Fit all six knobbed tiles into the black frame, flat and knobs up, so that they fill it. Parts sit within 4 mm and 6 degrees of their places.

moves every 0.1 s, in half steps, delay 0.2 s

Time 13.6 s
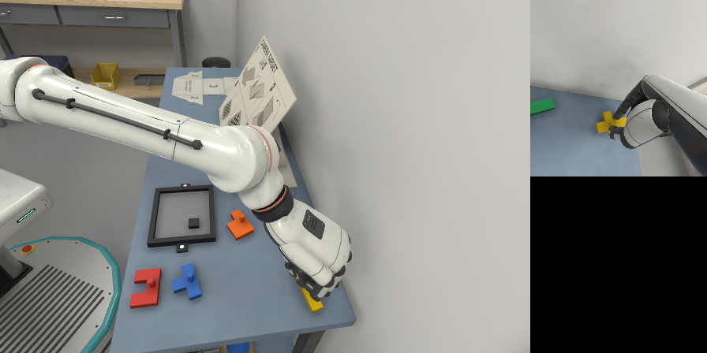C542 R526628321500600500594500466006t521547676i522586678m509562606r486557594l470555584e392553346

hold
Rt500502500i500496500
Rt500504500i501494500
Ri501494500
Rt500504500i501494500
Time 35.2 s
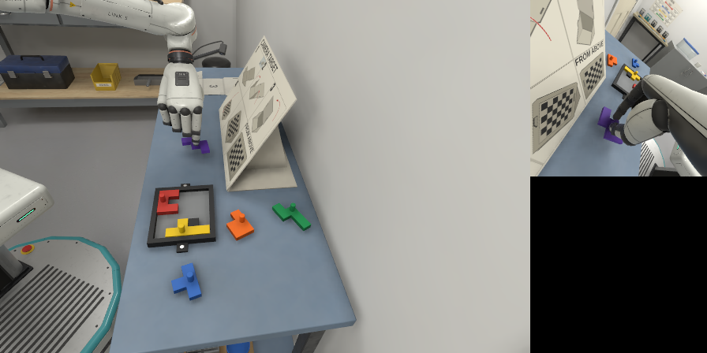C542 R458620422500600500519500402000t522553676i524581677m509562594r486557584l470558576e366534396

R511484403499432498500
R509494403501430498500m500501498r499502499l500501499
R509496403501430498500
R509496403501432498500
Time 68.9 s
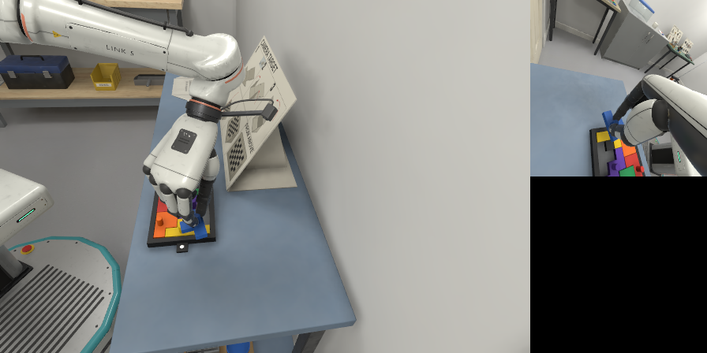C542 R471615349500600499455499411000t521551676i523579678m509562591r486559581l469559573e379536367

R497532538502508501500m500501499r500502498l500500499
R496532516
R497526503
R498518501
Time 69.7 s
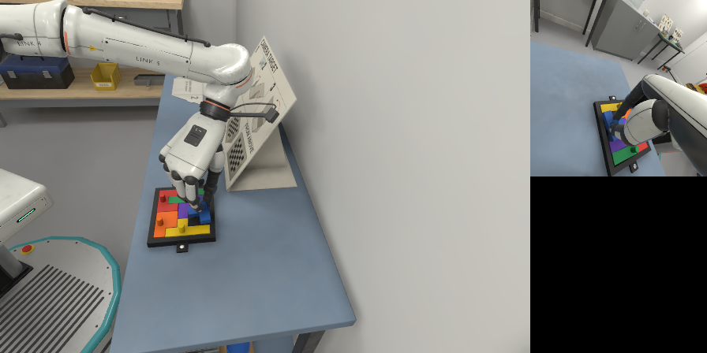C542 R471624363499600499447499415000t521552676i523580678m509564589r486561579l469559572e385543374

hold
R499498498501510502500
R499500498499518504500
R499502498501514504500
R498502499500508500500
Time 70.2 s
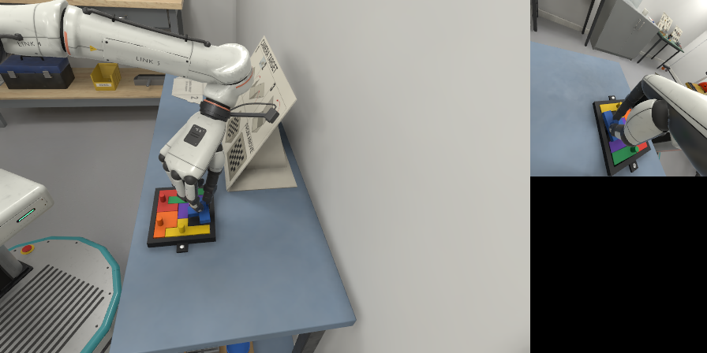C542 R471624363499600500444499417000t521552676i523580678m509564589r486561579l469559572e386544374

R497504497500504500500
R498508499
R498510499
R498508499
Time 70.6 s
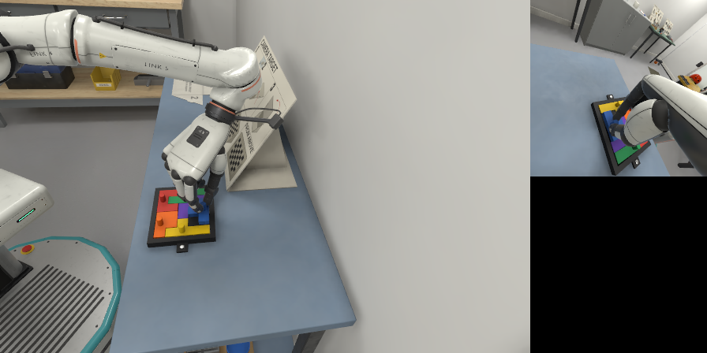C542 R471625363497600500438498421000t521552676i523580678m509564589r486561579l469559572e388548374

R498508499
R498508501
hold
Rt504517494
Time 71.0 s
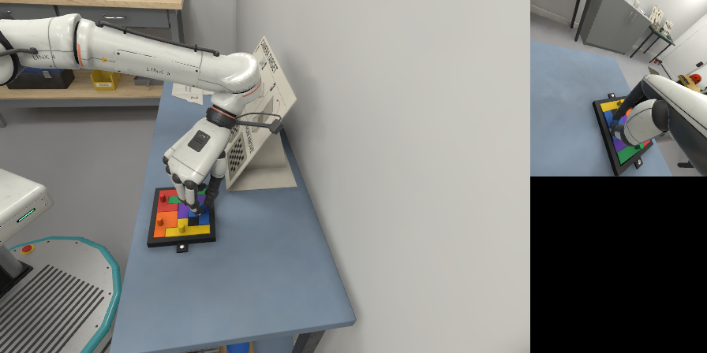C542 R471627362497600500438498421000t521552676i523580678m509564589r486561579l469559572e389549374

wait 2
Rt502509497i501491497
Rt499500500i499500500
Rt500499500i500501500
Rt500499500i500502500
Rt500498500i500502500
Rt501498500i500503500
Rt501497500
Rt500499500i499503500m500499502r500499501l500499501
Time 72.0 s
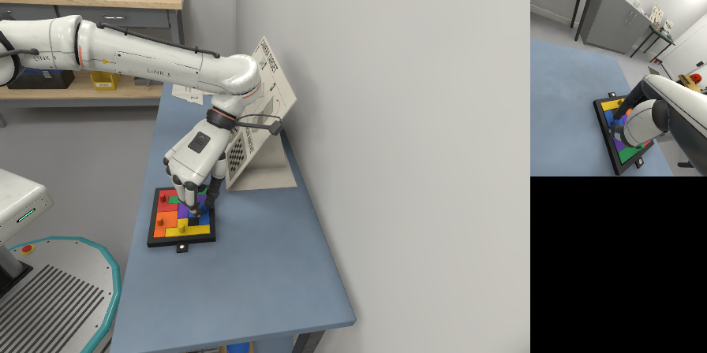C542 R471628363497600500438498421003t521549676i523582678m509564589r486561579l469559572e389549374

Rm500497505r500498506l501498505
Rm500496507r500498505
R498494499i500501500m500499509r500498509l501498508
R498484499r500499506l500499505
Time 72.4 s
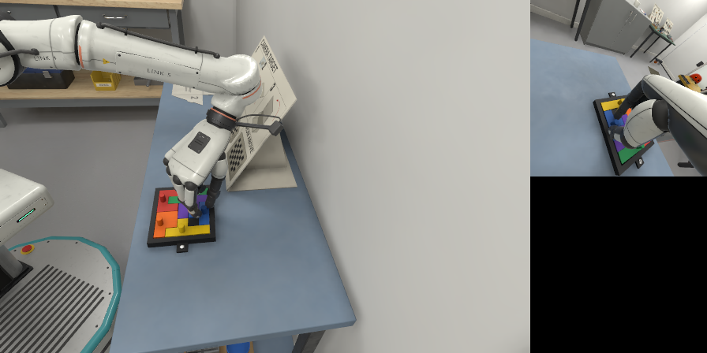C542 R471628363497600500438498421005t521547676i522585678m509562593r486559583l469557575e389549374

R498472499m500500505r500500505l500500504
R498458499m499500503r500500503l501500502
R494446500m499500503r500500503l501500502
R487438500m500501503l501500502
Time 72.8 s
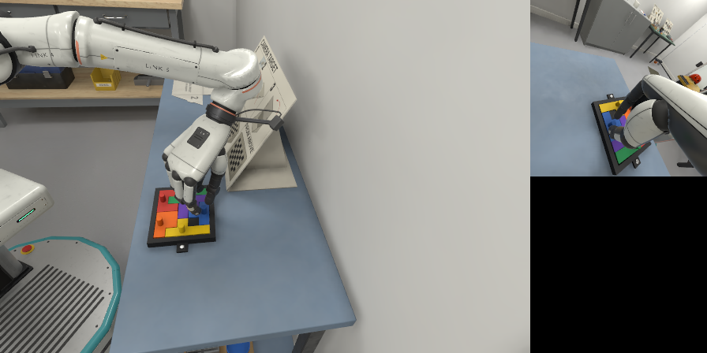C542 R471624363497600500438498421005t521547676i522586678m509561601r486558590l469556581e389548374

R479436498m500501503r500499502l500500502
R468434497
R460436497r500499501
R456442498l501499500
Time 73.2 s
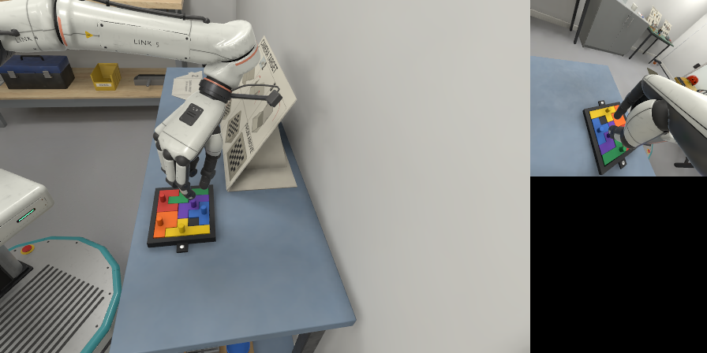C542 R468611363498600500438499421005t521547676i522586678m509562605r486558593l469556584e385544373

R460454497
R470470496
R480484497
R489494499
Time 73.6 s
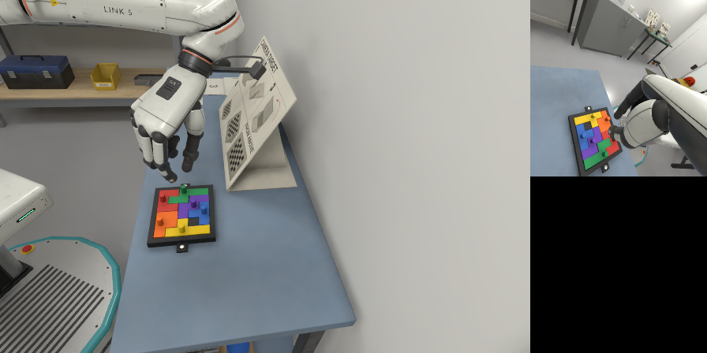C542 R461599362498600500439499421005t521547676i522586678m509562605r486557594l470555584e377535372

hold
hold
hold
hold
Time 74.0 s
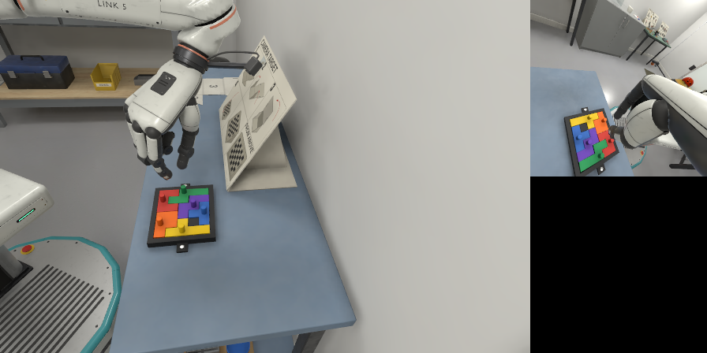C542 R459598362497600500438498421005t521547676i522586678m509562605r486557594l470555584e375533372

hold
hold
hold
hold
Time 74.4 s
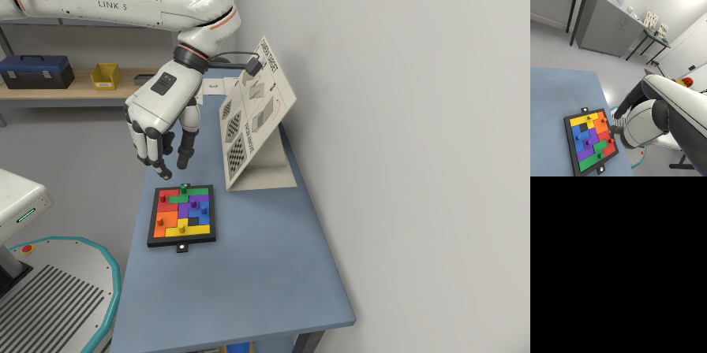C542 R459598362497600500438498421005t521547676i522586678m509562605r486557594l470555584e376533372

hold
hold
hold
hold
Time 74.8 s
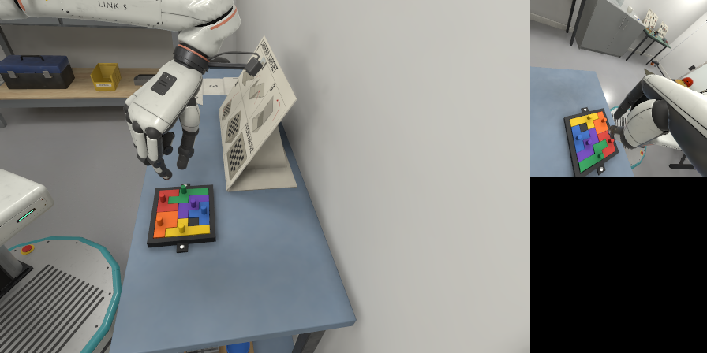C542 R459598362497600500438498421005t521547676i522586678m509562605r486557594l470555584e376533372

done
